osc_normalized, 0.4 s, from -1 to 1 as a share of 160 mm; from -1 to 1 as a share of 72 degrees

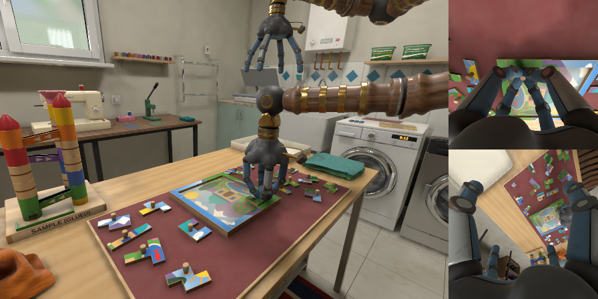R 599 -399 440, 0 0 -100, 0 100 0, 195, tips 0 -110 179, 109 0 179, 0 109 179, -109 0 179. L 482 -118 57, 0 0 -100, -54 84 0, 7, tips 0 13 178, 14 0 178, 0 -14 178, -13 0 178. Camera 261 460 388, 51 -80 -30, -84 -54 3

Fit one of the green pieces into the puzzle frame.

[0.000, 0.000, 0.000, 0.000, 0.000, 0.000, -1.00, 0.000, 0.000, 0.000, 0.000, 0.000, 0.000, 0.000, 0.000, 0.000, 0.000, 0.000, 0.000, -0.007, -0.004, -0.040, 0.000, 0.000, 0.000, 1.00, 0.000, 0.000, 0.000, 0.000, 0.000, 0.000, 0.000, 0.000, 0.000, 0.000, 0.000, 0.000]
